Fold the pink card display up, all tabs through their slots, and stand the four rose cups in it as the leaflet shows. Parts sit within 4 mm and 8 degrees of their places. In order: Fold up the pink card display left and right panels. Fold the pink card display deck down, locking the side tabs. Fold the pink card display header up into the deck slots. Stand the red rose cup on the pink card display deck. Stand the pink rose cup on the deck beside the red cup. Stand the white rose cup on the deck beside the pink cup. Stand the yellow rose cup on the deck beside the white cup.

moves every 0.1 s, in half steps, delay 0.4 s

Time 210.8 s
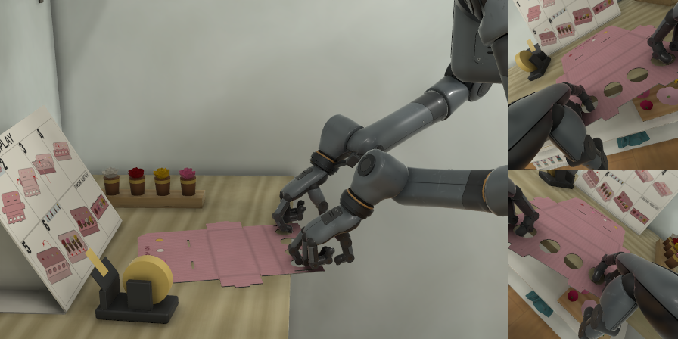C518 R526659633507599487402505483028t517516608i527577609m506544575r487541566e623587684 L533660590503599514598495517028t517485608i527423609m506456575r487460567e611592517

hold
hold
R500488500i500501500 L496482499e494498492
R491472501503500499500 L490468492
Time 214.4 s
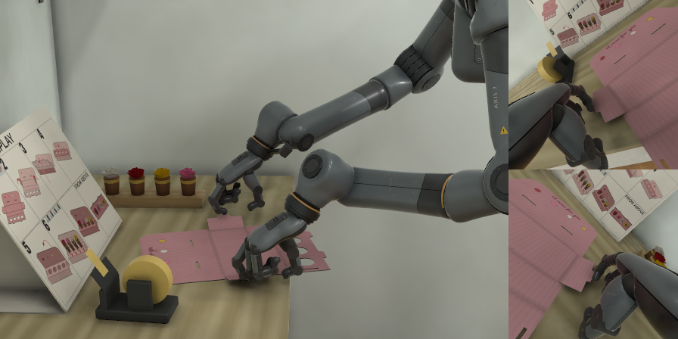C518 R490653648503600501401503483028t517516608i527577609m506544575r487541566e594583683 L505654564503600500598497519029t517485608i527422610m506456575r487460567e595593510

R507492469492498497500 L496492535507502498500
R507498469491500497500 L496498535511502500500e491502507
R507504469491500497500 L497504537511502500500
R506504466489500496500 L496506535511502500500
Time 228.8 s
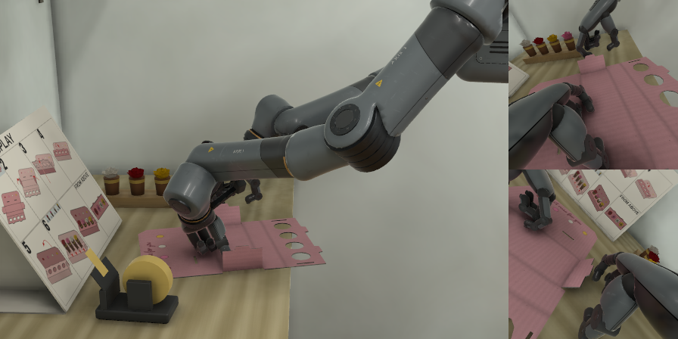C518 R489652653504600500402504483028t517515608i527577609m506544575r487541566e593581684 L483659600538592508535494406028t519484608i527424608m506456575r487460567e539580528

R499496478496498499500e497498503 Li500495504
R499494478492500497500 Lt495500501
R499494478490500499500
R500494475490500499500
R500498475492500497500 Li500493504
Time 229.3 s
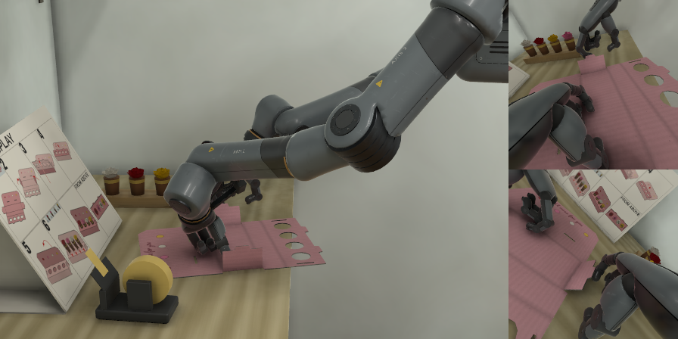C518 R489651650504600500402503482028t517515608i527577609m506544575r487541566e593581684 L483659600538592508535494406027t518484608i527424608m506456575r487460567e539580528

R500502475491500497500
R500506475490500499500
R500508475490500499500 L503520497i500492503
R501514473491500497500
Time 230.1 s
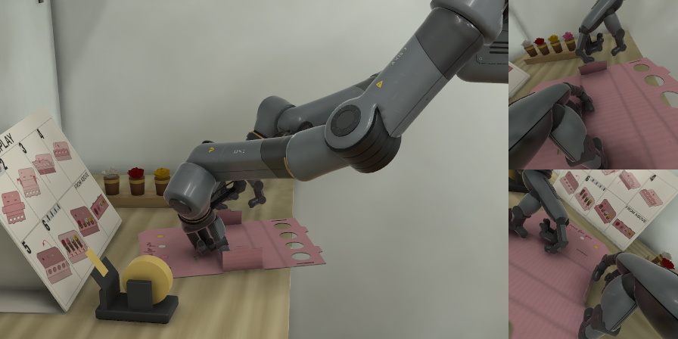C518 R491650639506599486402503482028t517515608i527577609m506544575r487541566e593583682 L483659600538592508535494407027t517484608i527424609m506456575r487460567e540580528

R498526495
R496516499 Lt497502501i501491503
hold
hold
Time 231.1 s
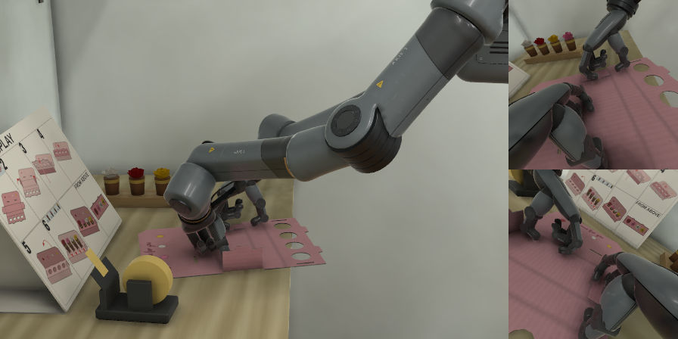C518 R492658633506598480402503482028t517515608i527576609m506544575r487541566e593585678 L483658600538592508535494406028t517484608i527423609m506456575r487460567e540580528

R497504501
R496490505
R494474511i500502501 Lt497503501
R491466518506500500500
R493466527513500500500i500499499
R490474535515500501500
R488480540516500502500 Lt498504501
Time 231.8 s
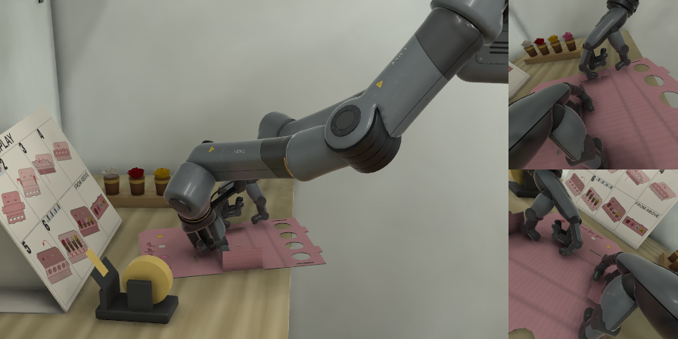C518 R492654634507598480402503482029t517515608i527578610m506544575r487541566e593585679 L483658600538592508535494406028t517484608i527423609m506456575r487460567e539580528

R488484540516500502500
R489482536514500503500
R491480525
R494480511
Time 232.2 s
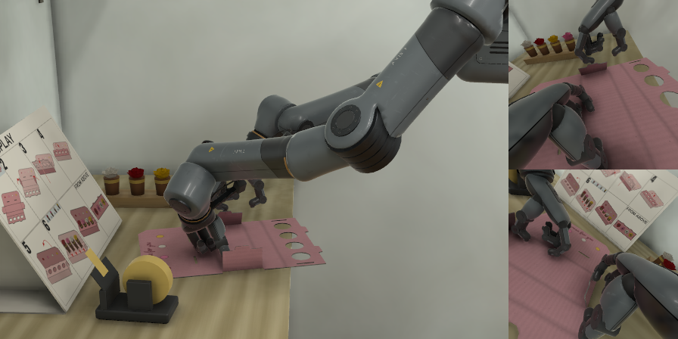C518 R490648641505599490402504482028t517515608i527577609m506544575r487541566e593583683 L483658600538592508535494406028t517484608i527423609m506456575r487460567e539580528

R495488502
hold
Lt498504500
hold
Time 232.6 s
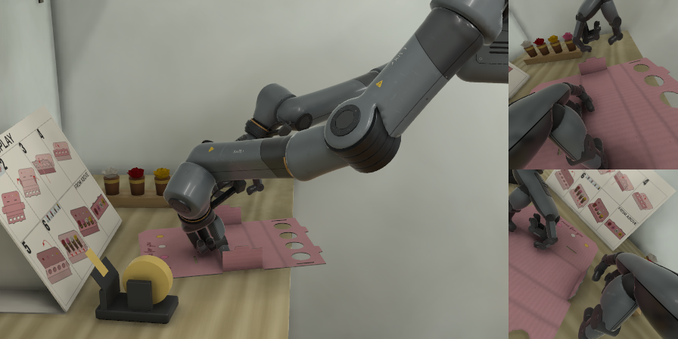C518 R489643646504600497402503483028t517515608i527577609m506544575r487541566e594581686 L483658600538592508535494406028t517484608i527423609m506456575r487460567e539580528

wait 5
R546502484498500525500
R595498466495500551500 Li501492503
R615496458492500559500
R610498460493500557500 Lt497503499
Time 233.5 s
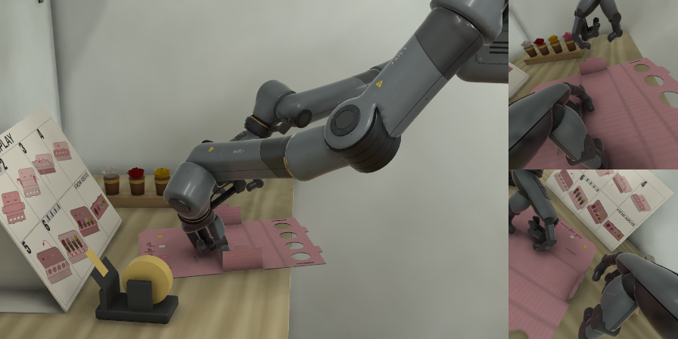C518 R489643646504600497402503482028t517515608i527577609m506544575r487541566e594581686 L483658600538592508535494406028t517484608i527423609m506456575r487460567e539580528

R594522461495500545500
R577550464497500531500
R555570471498500516500
R533576478
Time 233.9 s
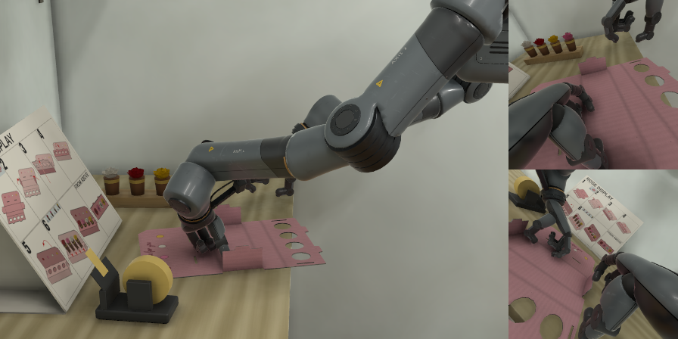C518 R510641638464593492408464484028t517515608i527577609m506544575r487541566e632590675 L483658600538592508535494406029t517485608i527422609m506456575r487460567e539580528

R513566488 Lt498502499i500494502
R501554496 Lt500498499i500501500m500500499r500500499
R498534499 Lt500495499i499505499m500500497r500500497
hold
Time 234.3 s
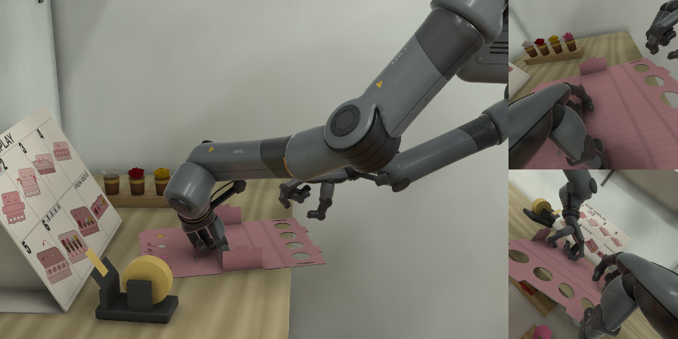C518 R523653632451587491415450484028t517515608i527577609m506544575r487541566e648593648 L483658600538592508535494406029t517485608i527422609m506456575r487460567e539580528

Lm500500497r500500497
Lt499498501i500501501m500500497r500500497
Lt499499500m500500497r500500497
Lt499500500i500499501m500500497r500499498
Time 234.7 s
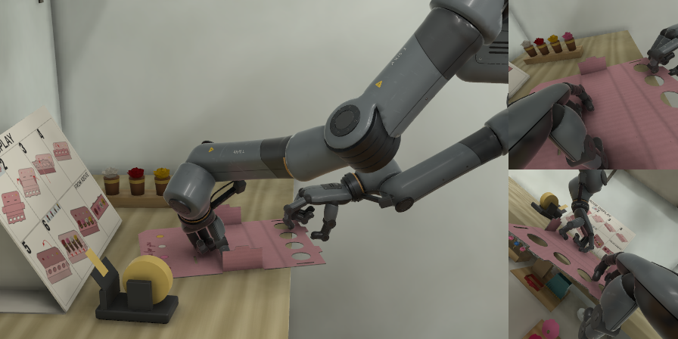C518 R523661631451587490415450484028t517515608i527577609m506544575r487541566e646594642 L483659600538592508535494406026t518483607i527425608m506456573r487460565e539580528

Lt499500501m500500499r500499500
R497500503 Lt499501501m500500501r500500501
Li500498502m500500502r500500502
Lm500500503
Lr500500502
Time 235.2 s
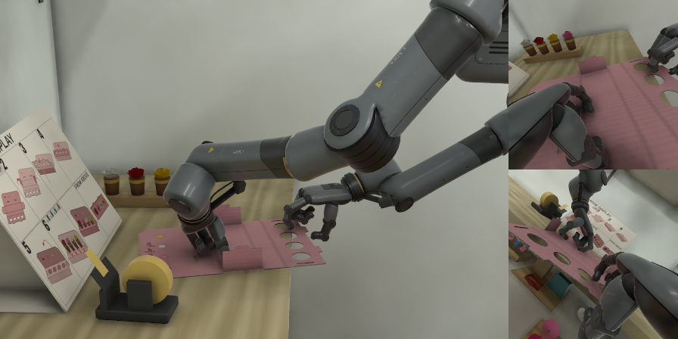C518 R523661631451587490415450484028t517515608i527577609m506544575r487541566e646594642 L483659600538592508535493406025t518482607i527426607m506456569r487459561e539580528

R498502499
R494502500 Lm500500501
R482500498 Lm500500501r500500501
R470500496
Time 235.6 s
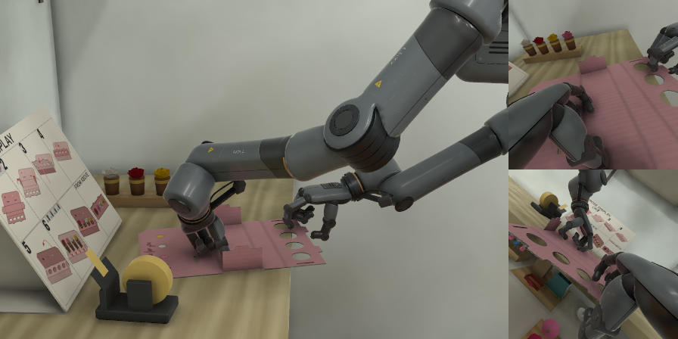C518 R523660631451587490415450484028t517515608i527577609m506544575r487541566e646594643 L483659600538592508535493406025t518483607i527426607m506456572r487459564e539580528

R466500494 Lm500500501
R472492494
R484474497 Lt499501501r500500501
R494460500
R495454502
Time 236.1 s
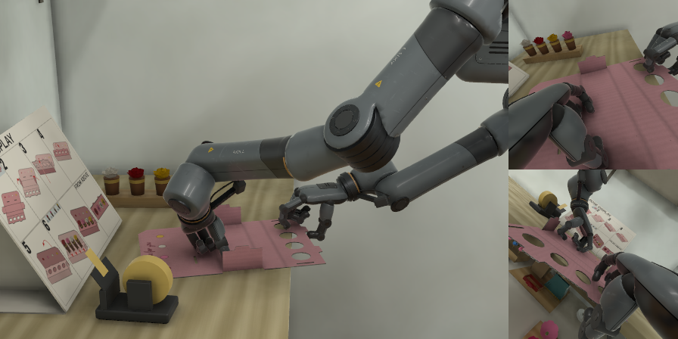C518 R519660631451587490415450484028t517515608i527577609m506544575r487541566e642595643 L483659600538592508535493406025t519483607i527426607m506456573r487459565e539580528

R489452500t500501500
R482448498
R474446495
R466448494
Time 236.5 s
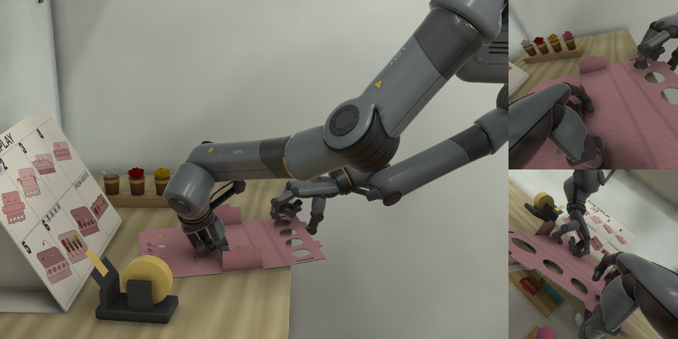C518 R517654630451587490415450484029t517515608i527577609m506544575r487541566e643595648 L483659600538592508535493406025t519483607i527426607m506456573r487459566e539580528

R458452493500500500500
R452458491
R446462489
R444470491
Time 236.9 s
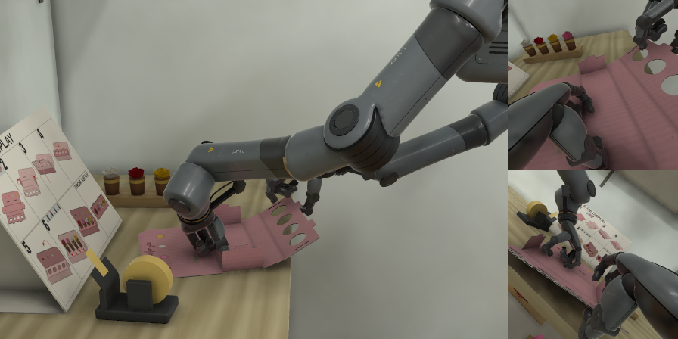C518 R513642629451587490415450484028t517515608i527577609m506544575r487541566e640594657 L483659600538592508535493406025t519483607i527426607m506456573r487459566e539580528

R442476490e443504516
R442482490e441502511
R443486493e446502504
R446492491e448502496
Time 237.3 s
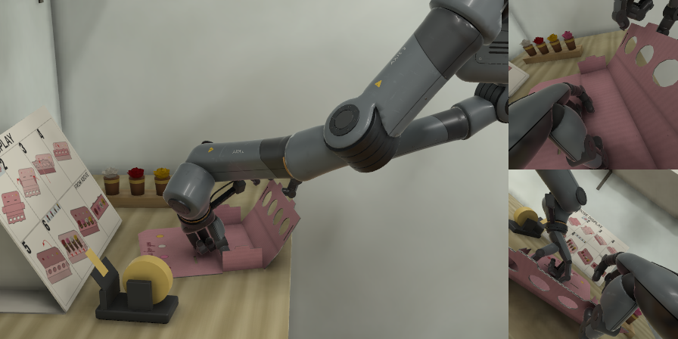C518 R503633627451587491415450484028t517516608i527577609m506544575r487541566e629596662 L483659600538592508535493406025t519483607i527426607m506456573r487459566e539580528

R448498490e451500493
R452506491501500498500t500500499
R454512492500500494500
R456518493501500490500
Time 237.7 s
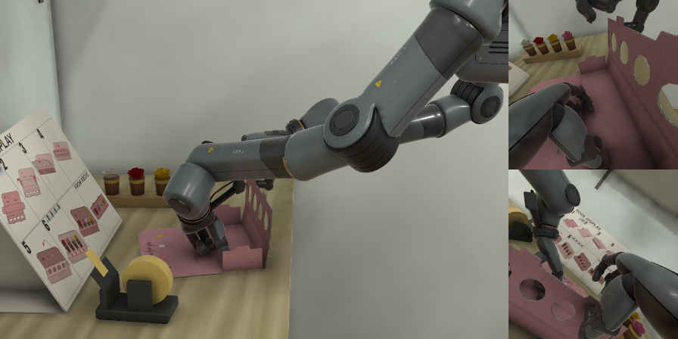C518 R491629625451587491415450484028t517516608i527577609m506544575r487541566e617596663 L483659600538592508535493406025t519483607i527426607m506456573r487459566e539580528

R458524493503500486500
R465526496503500486500
R473526497502500488500
R482524498501500492500
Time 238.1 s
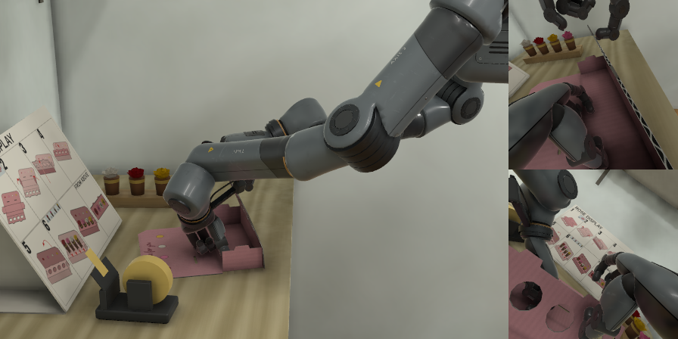C518 R481630623454588491413453484028t517516607i527577609m506544575r487541566e606595662 L483659600538592508535493406025t519483607i527426607m506456573r487459566e539580529

R488520498500500494500 L503514497
R494514500501500496500 L501504496
R494512500501500496500t500499500 L489496494498498499500
R494516500502500494500 L463488491497496501500
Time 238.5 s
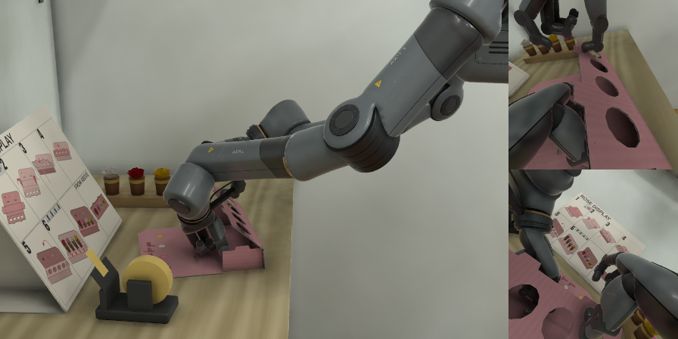C518 R475635622462592493409462483028t517516607i527577609m506544575r487541566e597593662 L483659600538592508535493406025t519483607i527426607m506456573r487459566e539580529

R494522500502500494500 L442482490497492503500
R494522500500500494500 L436484494493482508500t500501500i500499500m500500502r500501501
R494522500501502492500t500498501 L444492497488472511500
R496520501503502492500 L453496496487468512500m500500501
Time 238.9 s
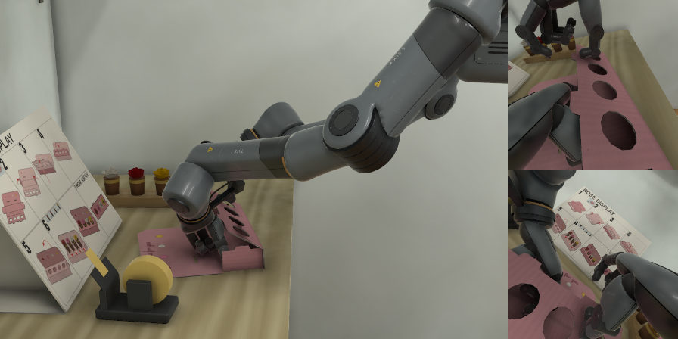C518 R474638622466594493408465483027t517517607i527577609m506544575r487541566e595592662 L481658599538592507535493407026t518483608i527424609m506456573r487459566e538578529

R496516499502500494500 L456496497488468515500
L456498499488468515500
L455500501486468514500
L457498502486468514500
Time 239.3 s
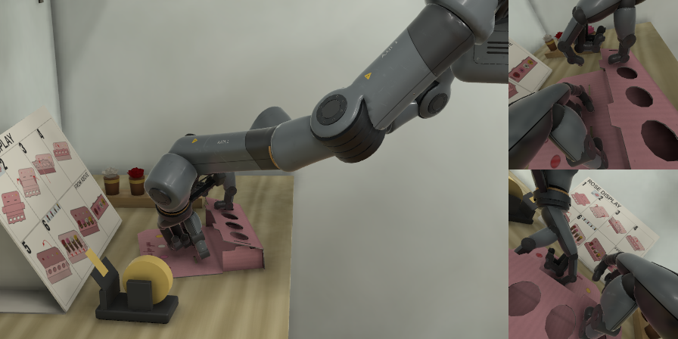C518 R472642622471596495406471483028t517516608i527577609m506544575r487541566e591591661 L468656597532594507550489414028t518484608i527423609m506456575r487460567e535576531

L457498502488468515500
L456498499488468515500
L457498502488468515500
L455498501486468514500
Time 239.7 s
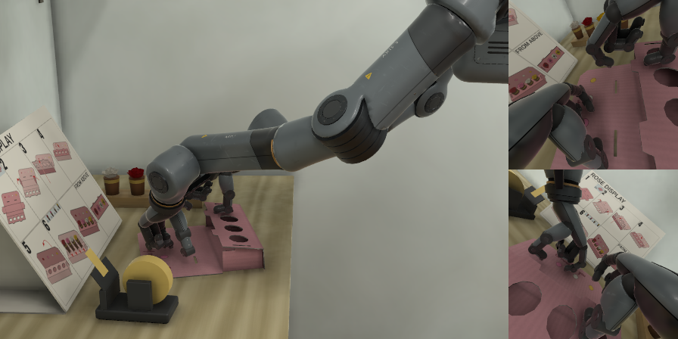C518 R472644622473596495405473482028t517515608i527577609m506544575r487541566e591591661 L458655597521598504570488430028t518484608i527423609m506456575r487460567e536577532

L463498502490472511500
L480498502495484507500
hold
L500500500499500502500
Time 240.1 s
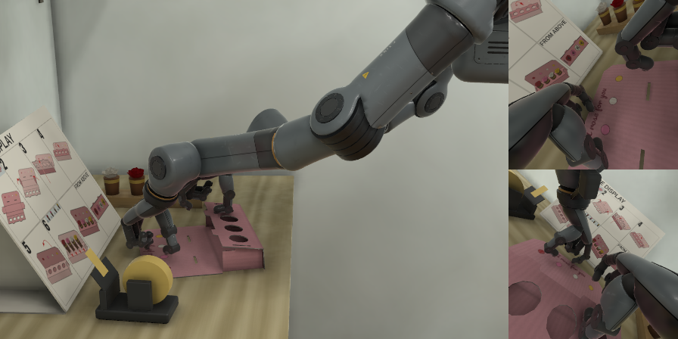C518 R472644622473596495405473483028t517515608i527577609m506544575r487541566e591591661 L448655597511599500586491450028t518484608i527423609m506456575r487460567e535577540

hold
R500504500
R500510500
R500514500
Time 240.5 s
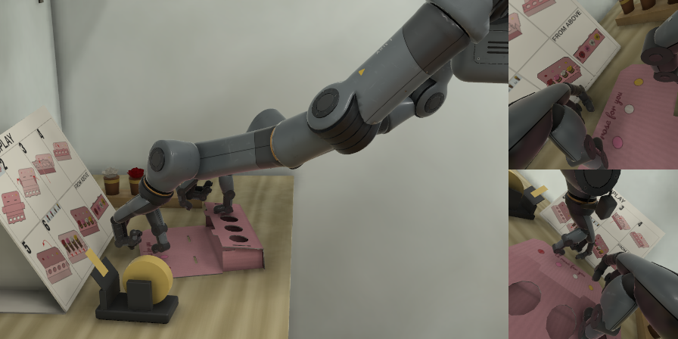C518 R472644622473596495405473483028t517515608i527577609m506544575r487541566e591591661 L444654597507600497591492459028t518484608i527423609m506456575r487460567e535576542

R500516500
R500514500
R500516500
R500516500
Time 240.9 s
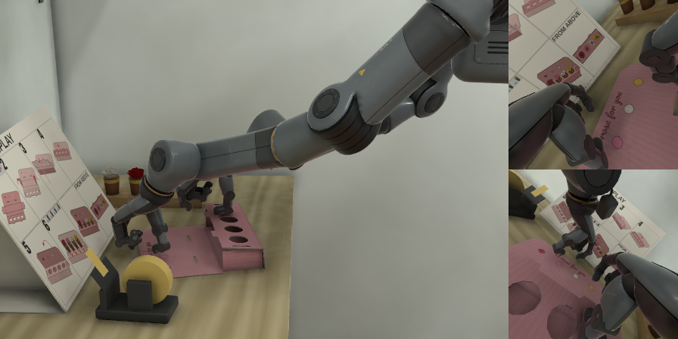C518 R472645622473596495405473482028t517516608i527577609m506544575r487541566e591591660 L444654597507600497591493459028t518484608i527423609m506456575r487460567e535576542

hold
R499514502
Rt502498500
hold
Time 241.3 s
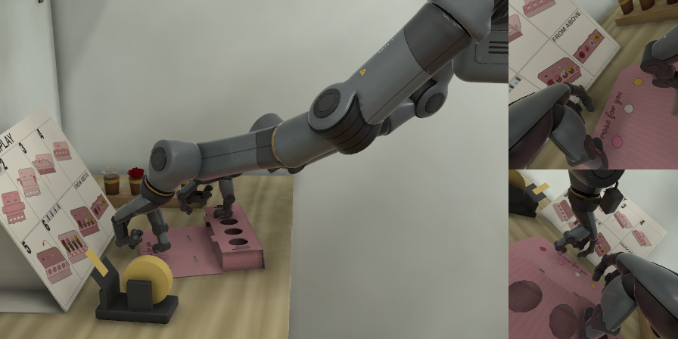C518 R472646622473596495405473482028t516516608i527577609m506544575r487541566e590591659 L444654597506600497591493459028t518484608i527423609m506456575r487460567e535576542

R502506501499500502500t502498501
R507484498
R524470494497500508500
R555478483496500518500 L501500498
R580496478496500522500t499501499e598528486 L501498496
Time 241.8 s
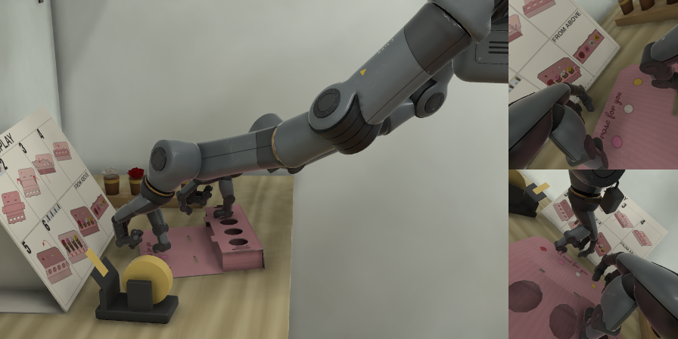C518 R472646622474596495405473482027t517516607i527577609m506544575r487541566e590591660 L444654597507600497591493459028t518484608i527423609m506456575r487460567e535577542

R588502472496500524500e605524480 L501500496499498502500
R573512473496500522500e595518459 L501504496
R543532481497500514500e562512439 L501514498
R512544489e525506437 L498516499
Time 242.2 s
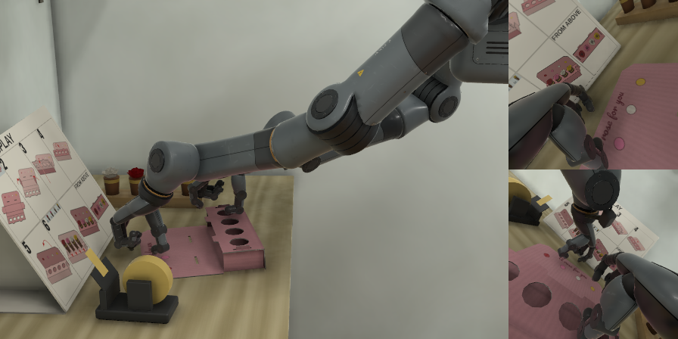C518 R483642618464593493408464483029t518514608i527577609m506544575r487541566e604595659 L444655596507600497591492459028t518484608i527423609m506456575r487460567e535576542

R496544494499498502500e502502446 L502518501
R492534497e493500461 L506516502
R494518498e493500478 L511510504
R498512499e496500488 L516508503
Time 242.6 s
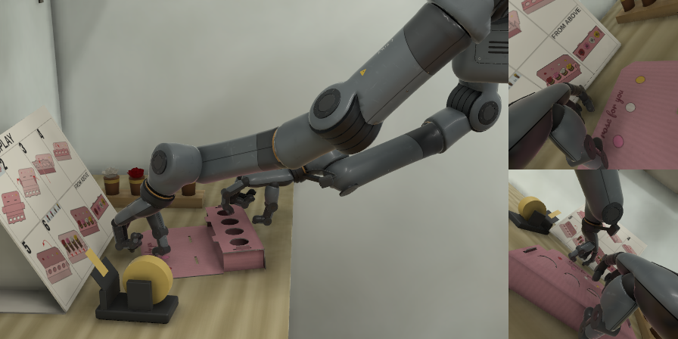C518 R492648614455589491413454484028t517516608i527577609m506544575r487541566e618598648 L444657596506600496591493460028t518484608i527423609m506456575r487460567e535577543

Ri500499501e498500493 L515508501
L511508500
Ri500498502 L508508501
L508508501
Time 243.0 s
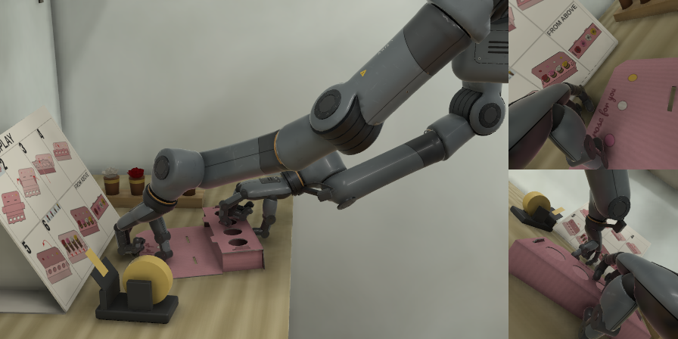C518 R491651614453588490414452483028t517516608i527578608m506544575r487541566e616598643 L446658597505600497591494459028t518484608i527423608m506456575r487460567e536578543

hold
R500512500i500498502 Li500504501
L504506499
Ri500498502 L503496497499500497500i500505501
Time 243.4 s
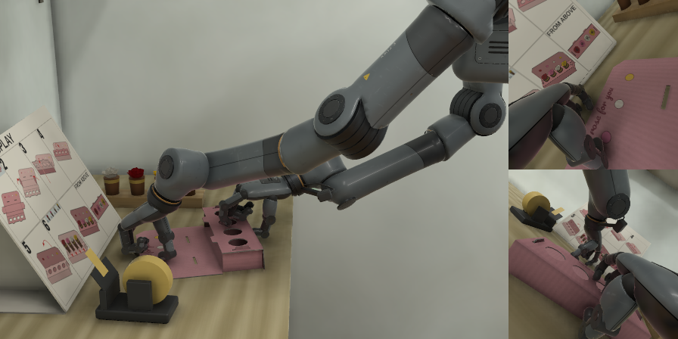C518 R491651614453588490414452483029t517515608i527578608m506544575r487541566e617598643 L447658597505600497591494460029t518484608i527420609m506456575r487460567e537579542

L504486495499498497500
Rt500501500 L502474494i500507499
Ri500498503 L504464495e499498468
L511452500i500507498
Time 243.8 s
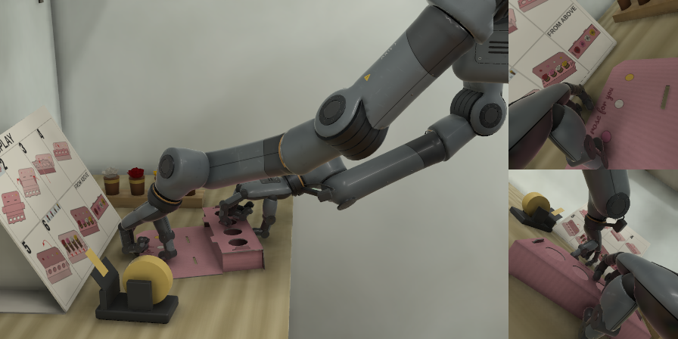C518 R491651614453588490414452484029t517515608i527577608m506544575r487541566e617598642 L447657596506600497592494460030t518484608i527420610m506456575r487460567e537579541

L518444502
L528440504i500507497
L538438505
L550442507
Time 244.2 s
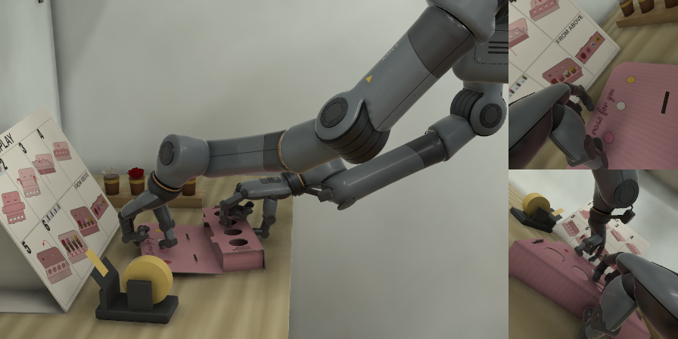C518 R491651613453588490414452483028t517515608i527577609m506544575r487541566e617598642 L448649596506600497592494461029t518484608i527421610m506456575r487460567e537579535

L558448510
L564456512
L564466512
Ri500499501 L564476512e520508480
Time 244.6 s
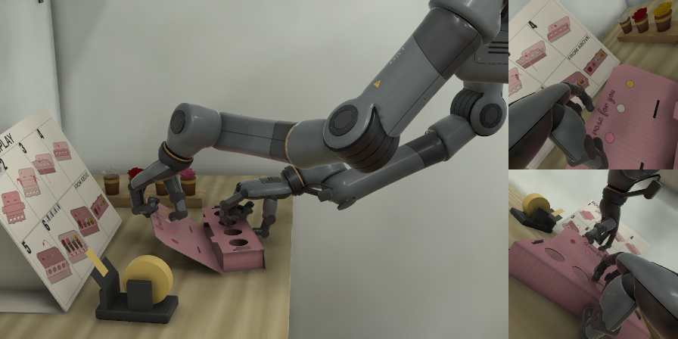C518 R491651613453587490414452483028t517515608i527577609m506544575r487541566e617598642 L456635598505600497592494461028t518484608i527423608m506456575r487460567e541580527

L558486510
L550490509i500501501
L540496508i500499501
L530498506
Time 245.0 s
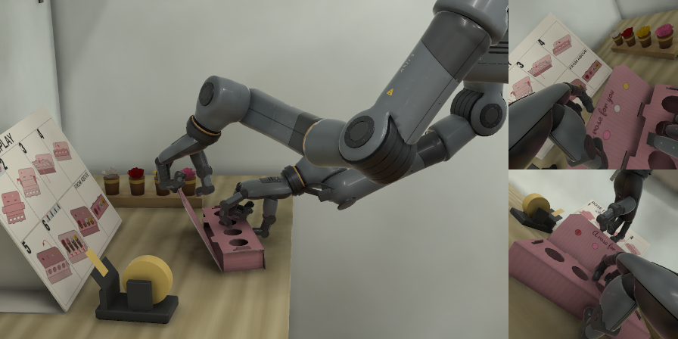C518 R491651613453587490414452483028t517516608i527577609m506544575r487541566e617598642 L469626601505600497592494461026t518484608i526427607m506456575r487460567e546583522

L520500505i500498501
L515500505i500498501
L513502505
hold
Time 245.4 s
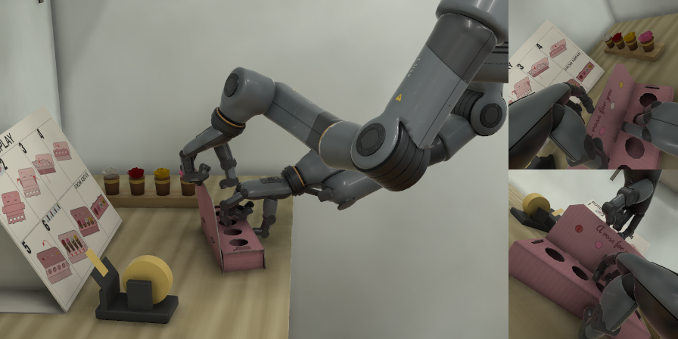C518 R491651613453588490414452483028t517516608i527577609m506544575r487541566e617598642 L479624602506600497592493461027t518484608i526426608m506456575r487460567e549585520

hold
hold
R499512502 L491492501
R499510502 L485480499
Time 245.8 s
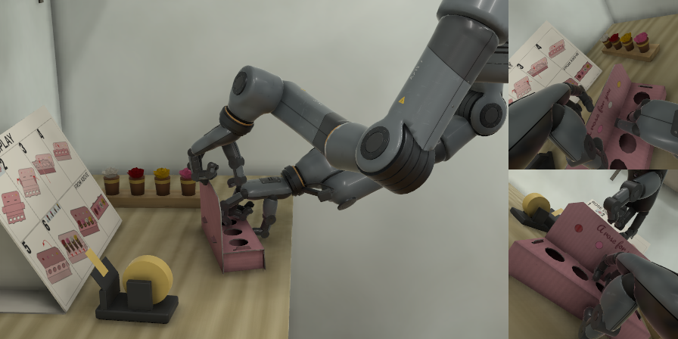C518 R491651613453588490414452483028t517516608i527577609m506544575r487541566e617598642 L481624602506600497592493461028t518484608i527423609m506456575r487460567e551585519

R499500504 L487462489i500500499
R505488504 L495452477
R519464507i500499500 L514456460
R534442506t500499500i500500499 L527464448
R548438509i500501499e539492563 L523480466
